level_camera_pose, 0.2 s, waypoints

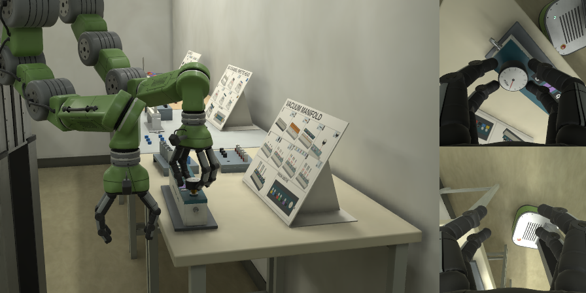R -191 450 1102, 0 100 0, -98 0 -20, 68, tips 18 -42 146, 18 42 146, -18 42 146, -18 -42 147. L -64 417 1354, 0 100 0, -82 0 57, 40, tips 19 28 147, 18 -28 146, -18 -28 147, -18 28 147. Base. Camera 1384, 0 23 97, 100 0 0
R452612525500600500402500480068t500500500i500500500m500500500r500500500 L484604588500600500418500557040t500500500i500500500m500500500r500500500 B500500500

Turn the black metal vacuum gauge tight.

Ri500501500r500499500 L484604589500600500417500556040i500501500
